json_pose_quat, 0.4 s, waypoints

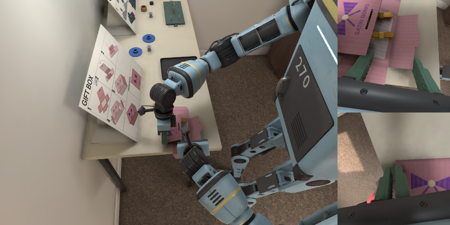R 468 6 807, -5 37 -93, 9 -92 -37, 7. L 355 -5 803, -5 -72 -69, -98 -9 17, 68. Base. Camera 434 380 1574, 3 -55 -83, -100 -6 1
{"right": {"position": [0.468, 0.006, 0.807], "rotation": [0.190, -0.981, -0.048, 0.015], "gripper": 0.007}, "left": {"position": [0.355, -0.005, 0.803], "rotation": [0.318, 0.700, -0.595, 0.233], "gripper": 0.068}, "base": [0.000, 0.000, 0.000]}

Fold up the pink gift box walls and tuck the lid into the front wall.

{"right": {"position": [0.464, 0.006, 0.793], "rotation": [0.188, -0.981, -0.047, 0.015], "gripper": 0.009}, "left": {"position": [0.358, -0.004, 0.789], "rotation": [0.269, 0.691, -0.613, 0.271], "gripper": 0.064}}
